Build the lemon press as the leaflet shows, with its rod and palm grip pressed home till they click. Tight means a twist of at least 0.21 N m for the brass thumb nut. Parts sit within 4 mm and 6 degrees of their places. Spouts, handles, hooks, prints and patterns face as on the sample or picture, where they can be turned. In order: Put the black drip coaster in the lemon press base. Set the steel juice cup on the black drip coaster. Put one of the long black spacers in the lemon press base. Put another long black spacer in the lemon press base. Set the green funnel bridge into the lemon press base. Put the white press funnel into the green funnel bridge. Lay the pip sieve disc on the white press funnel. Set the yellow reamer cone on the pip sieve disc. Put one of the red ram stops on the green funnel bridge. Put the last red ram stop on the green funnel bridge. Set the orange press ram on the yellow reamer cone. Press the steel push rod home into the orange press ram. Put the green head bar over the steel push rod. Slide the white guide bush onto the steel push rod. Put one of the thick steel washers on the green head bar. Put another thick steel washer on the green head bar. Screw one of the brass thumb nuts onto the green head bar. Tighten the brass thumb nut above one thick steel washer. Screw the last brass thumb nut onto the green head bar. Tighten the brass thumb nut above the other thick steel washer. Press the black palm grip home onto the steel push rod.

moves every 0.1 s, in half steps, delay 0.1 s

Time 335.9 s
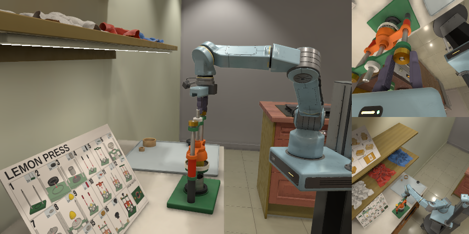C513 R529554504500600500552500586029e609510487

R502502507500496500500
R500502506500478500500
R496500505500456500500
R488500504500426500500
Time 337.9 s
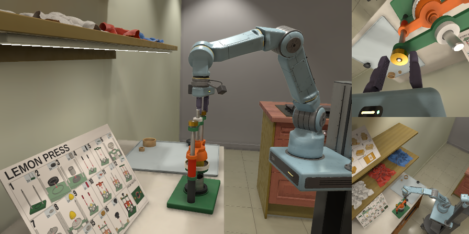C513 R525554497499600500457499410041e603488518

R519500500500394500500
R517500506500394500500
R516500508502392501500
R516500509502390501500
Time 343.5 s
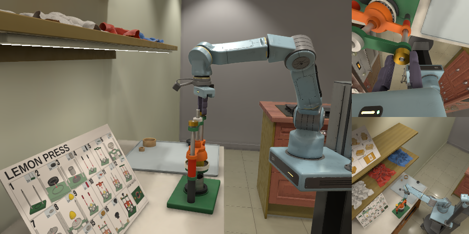C513 R526554505500600500471500596029e608499497

R498498499500500500490
R500496500500502500500
R500496500500506500500
R500494500500510500500
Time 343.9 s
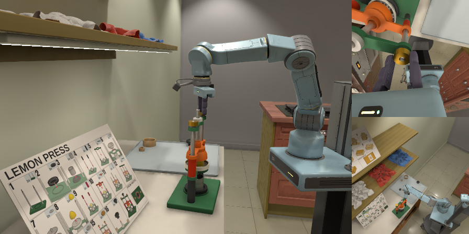C513 R526554505500600500471500596029e608499497

R500494500500512500500
R500494500500514500500
R500494500500514500500
R500494500
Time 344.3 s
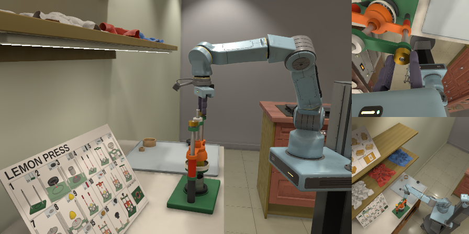C513 R526554505500600500477500597029e608500497

R500494500500508500500
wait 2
R500500500500500500500
hold
R500496500
hold
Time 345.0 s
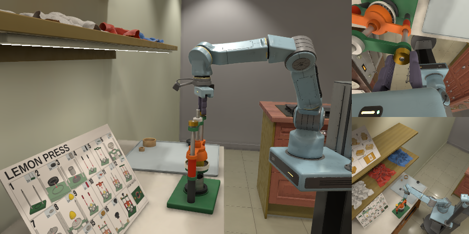C513 R526554505500600500479500598029e608500496

R500500500
hold
R500496500
hold
R500496500500500500510
R500496500500500500509
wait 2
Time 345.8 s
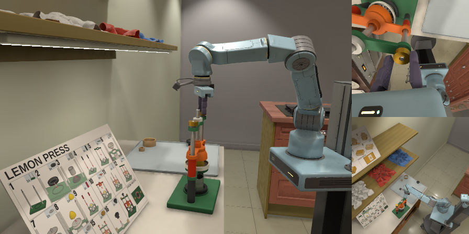C513 R526554505500600500479500598037e608500497

hold
R500490500500504500500
R499476504
R501464521499504502500
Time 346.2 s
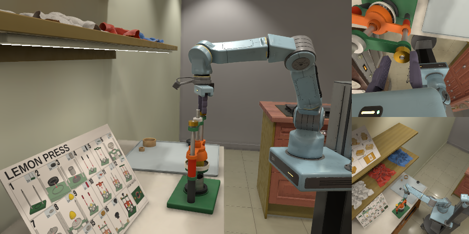C513 R526553505500600501480499598038e608500497

R503460541499504504500
R505466569499504508500
R505478592501504511500
R507496606500506513500
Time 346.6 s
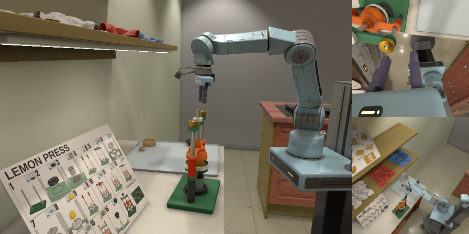C513 R527544516495600500484499599038e609495502

R506512609499508515500
R504526602499506515500
R503540600500506513500
R502552597500508513500
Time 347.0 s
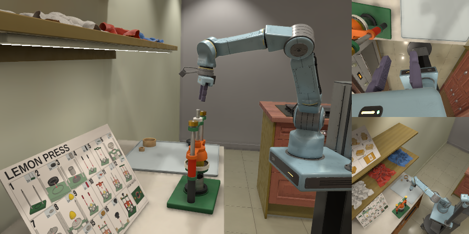C513 R528548540485599500488498599038e611489508

R501560593499508515500
R500562590499508515500
R500562589501508515500
R500564589501508515500
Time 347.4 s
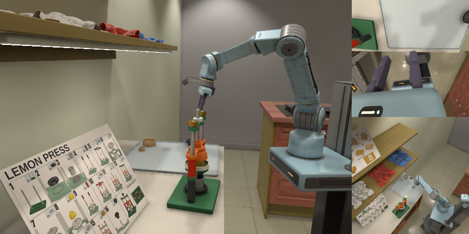C513 R528561561475597501495498600038e606489513

R501562587499506515500
R500564590499506515500
R500562589499508515500
R500562589499508515500
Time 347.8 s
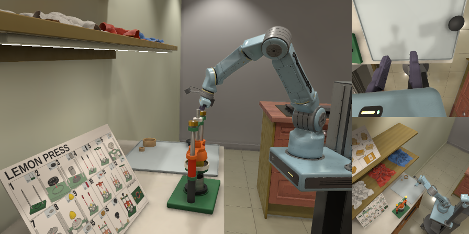C513 R529576580464593502500498600038e597490523

R500560589499506515500e445522564
R502562591499506515500
R500564589499508515500
R502564589499508515500
